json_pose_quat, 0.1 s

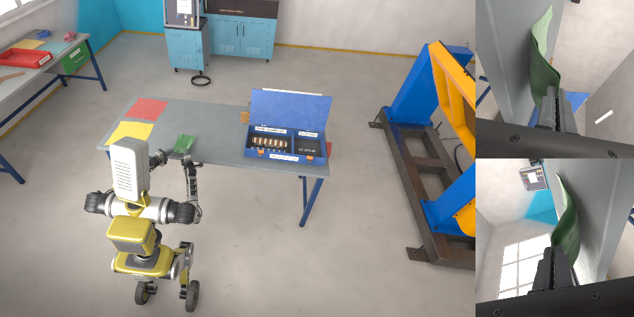R 645 -39 68, 90 43 -9, -10 0 -99, 2. L 650 59 68, 87 -48 -9, 10 0 99, 2. Base. Camera -580 -524 1386, 68 6 -73, 12 -99 2
{"right": {"position": [0.645, -0.039, 0.068], "rotation": [0.579, -0.615, 0.409, -0.345], "gripper": 0.002}, "left": {"position": [0.650, 0.059, 0.068], "rotation": [0.589, 0.627, 0.390, 0.327], "gripper": 0.002}, "base": [0.000, 0.000, 0.000]}

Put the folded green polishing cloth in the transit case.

{"right": {"position": [0.654, -0.039, 0.099], "rotation": [0.569, -0.620, 0.425, -0.334], "gripper": 0.000}, "left": {"position": [0.660, 0.059, 0.099], "rotation": [0.579, 0.636, 0.402, 0.314], "gripper": 0.000}}
